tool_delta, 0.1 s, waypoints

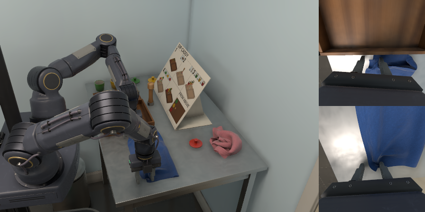R -37 886 807, 0 100 0, 96 0 29, 45. L -116 886 1070, 0 100 0, 98 0 21, 42. Base. Camera 900, 1 56 83, 100 -2 0

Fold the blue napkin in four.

R500496494501500500501 L500497493500500500507 B500500500
